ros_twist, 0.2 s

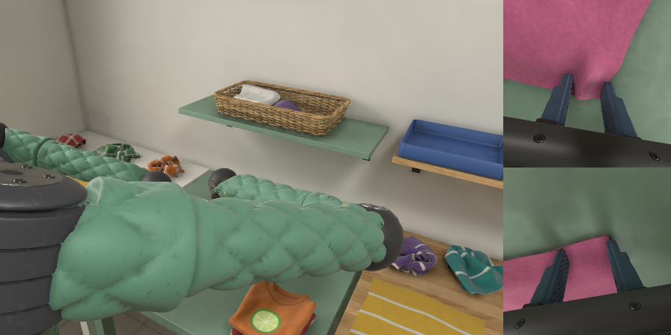R 733 -31 817, 0 0 -100, 62 -79 0, 43. L 618 115 816, 0 -1 -100, -62 79 -1, 32. Base. Camera -31 -546 1558, 77 43 -46, 50 -87 3

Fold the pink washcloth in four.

right_twist: {linear: {x: -0.005, y: 0.014, z: 0.000}, angular: {x: -0.02, y: 0.00, z: 0.00}}
right_gripper: {position: 0.033}
left_twist: {linear: {x: 0.007, y: -0.012, z: -0.001}, angular: {x: 0.03, y: 0.01, z: -0.01}}
left_gripper: {position: 0.022}
cmd_vel: {linear: {x: 0.000, y: 0.000}, angular: {z: 0.00}}
